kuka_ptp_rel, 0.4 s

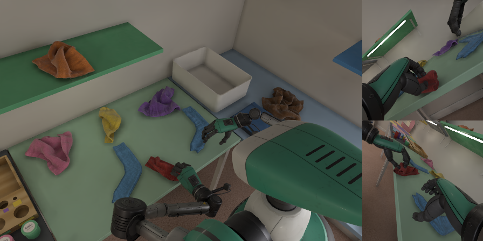R joints 0 62 3 115 101 -53 -49, 451 -243 74, 16 28 -95, 50 80 32, 71, tips 15 4 124, 21 89 125, 4 89 125, -13 90 122, -27 91 108. L joints 80 17 -121 118 -20 -103 115, 431 -37 36, 68 -7 -73, -72 6 -69, 14, tips 16 -34 123, 21 -63 124, 4 -64 125, -13 -62 122, -28 -63 109. Torso joints 215. Base. Camera 12 437 1015, 48 -50 -72, -65 -76 9

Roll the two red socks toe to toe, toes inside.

R: PTP_REL {A1 -0.07, A2 0.05, A3 0.17, A4 0.06, A5 0.08, A6 -0.03, A7 0.02}
R: GRIP(70.3)
L: PTP_REL {A1 -0.37, A2 4.20, A3 9.02, A4 3.16, A5 13.23, A6 7.07, A7 -6.82}
L: GRIP(0.0)
L: SET_thumb({thumb_x -0.3, thumb_y -2.0, thumb_z -0.5})
L: SET_index({index_x 0.0, index_y 1.4, index_z 0.5})
L: SET_middle({middle_x 0.0, middle_y 1.3, middle_z 0.1})
L: SET_ring({ring_x 0.0, ring_y 1.4, ring_z 0.0})
L: SET_little({little_x -0.1, little_y 1.3, little_z 0.0})
